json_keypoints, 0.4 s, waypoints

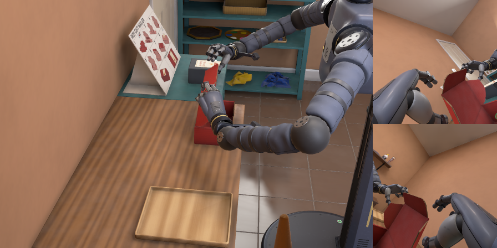R 509 -163 999, 38 82 -42, 18 39 91, 68, tips 15 7 124, 24 90 126, 6 90 125, -10 40 65, -21 39 59. L 502 121 999, 41 -81 -42, -19 37 -91, 71, tips 15 -3 124, 24 -90 126, 6 -90 126, -10 -40 66, -21 -39 59. Base. Camera 361 1552 1763, 13 -85 -51, -99 -15 0
{"right": {"points": [464.2, -261.8, 1049.6, 501.7, -180.0, 958.9, 517.2, -146.1, 1038.3], "thumb": [15.2, 7.2, 124.4], "index": [23.7, 90.2, 125.5], "middle": [6.2, 89.7, 125.0], "ring": [-9.7, 40.4, 65.3], "little": [-21.4, 38.9, 59.0]}, "left": {"points": [452.0, 218.1, 1049.2, 492.6, 138.3, 957.2, 510.5, 104.1, 1040.0], "thumb": [15.0, -3.4, 124.5], "index": [24.0, -90.0, 125.5], "middle": [6.0, -89.6, 125.7], "ring": [-9.7, -40.5, 65.6], "little": [-21.3, -38.8, 59.5]}, "base": [0.0, 0.0, 0.000]}

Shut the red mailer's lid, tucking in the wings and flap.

{"right": {"points": [460.4, -219.6, 1046.7, 497.9, -138.9, 954.1, 514.2, -103.4, 1037.0], "thumb": [15.1, 3.8, 124.4], "index": [23.7, 90.1, 125.0], "middle": [6.2, 90.1, 125.1], "ring": [-9.9, 40.4, 66.3], "little": [-21.4, 38.9, 60.1]}, "left": {"points": [450.7, 176.2, 1045.8, 491.6, 96.7, 953.4, 509.5, 62.3, 1036.8], "thumb": [15.0, -3.5, 124.5], "index": [24.0, -90.3, 125.4], "middle": [6.0, -89.7, 125.7], "ring": [-9.7, -40.5, 65.4], "little": [-21.1, -38.9, 59.7]}}
